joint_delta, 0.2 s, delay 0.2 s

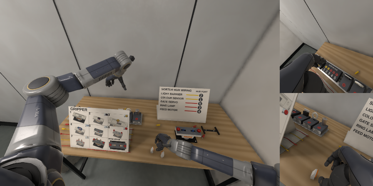R joints 41 64 -117 97 26 -36 79, 449 -17 87, -10 32 -94, 96 29 0, 17, tips 15 24 125, 15 69 125, 6 44 75, -10 40 66, -21 39 60. L joints 33 99 -84 67 60 -98 101, 636 285 384, 13 -8 -99, -36 -93 3, 96, tips 15 12 123, 21 -106 124, 4 -106 125, -13 -107 122, -28 -104 102. Torso joints 700. Base. Camera 119 20 755, 77 18 -61, 22 -98 0

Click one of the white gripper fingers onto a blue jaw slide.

R474454495456462518499499t500500500i499500501m500500500r500500500l500500501 B500500500
